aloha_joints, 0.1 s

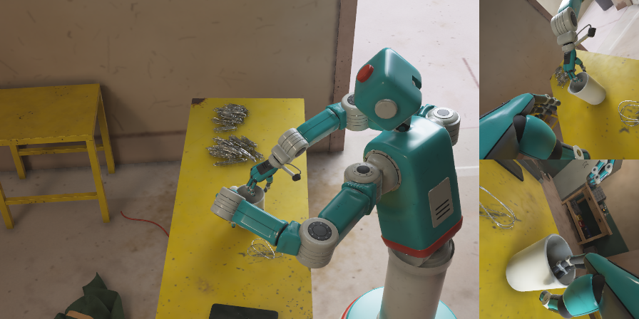R joints 104 -14 -95 72 -115 47 -155, 376 212 600, 12 5 -99, 37 93 9, 24, tips 10 14 82, 15 48 82, 5 48 83, -6 27 42, -14 26 38. L joints 105 111 -77 95 132 -73 -58, 299 370 689, 13 -12 -98, -76 63 -18, 60, tips 10 4 82, 14 -66 83, 3 -66 82, -8 -66 80, -18 -65 69. Torso joints 23. Camera -598 1127 1857, 57 -50 -65, -67 -74 -2
[1.831, 1.930, -1.336, 1.652, 2.296, -1.267, -1.016, 0.95, 0.010, 0.004, 0.082, 0.014, -0.066, 0.083, 0.003, -0.066, 0.082, -0.008, -0.066, 0.080, -0.018, -0.065, 0.069, 1.822, -0.241, -1.651, 1.254, -2.005, 0.820, -2.697, 0.38, 0.010, 0.014, 0.082, 0.015, 0.048, 0.082, 0.005, 0.048, 0.083, -0.006, 0.027, 0.042, -0.014, 0.026, 0.038, 0.023]

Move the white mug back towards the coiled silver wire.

[1.831, 1.931, -1.336, 1.652, 2.296, -1.267, -1.016, 0.96, 0.010, 0.005, 0.082, 0.014, -0.066, 0.083, 0.003, -0.066, 0.082, -0.008, -0.066, 0.080, -0.018, -0.066, 0.069, 1.862, -0.233, -1.621, 1.272, -1.968, 0.852, -2.705, 0.38, 0.010, 0.014, 0.082, 0.015, 0.048, 0.082, 0.005, 0.048, 0.083, -0.006, 0.026, 0.043, -0.014, 0.026, 0.039, 0.023]
